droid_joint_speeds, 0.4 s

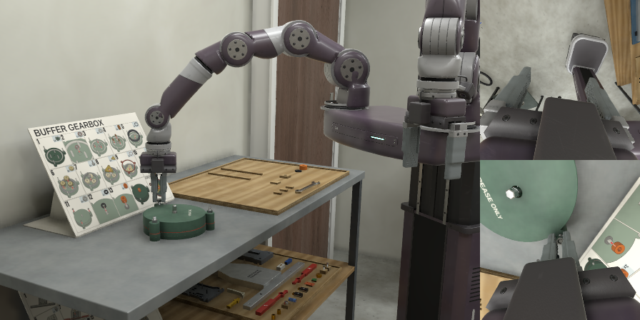R joints 20 61 27 50 0 42 -90, 536 -365 67, 0 0 -100, 93 -36 0, 12. L joints 39 -1 19 133 0 28 -39, 248 340 274, 0 0 -100, 0 -100 0, 94. Torso joints 858. Base. Camera 973 1089 483, -41 -89 -20, -91 42 1

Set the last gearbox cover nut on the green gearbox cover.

[0.00, 0.02, 0.00, -0.01, 0.00, 0.00, 0.00, 0.93, 0.00, 0.00, 0.00, 0.00, 0.00, 0.00, 0.00, 0.00, 0.000, 0.000, 0.000, 0.000]
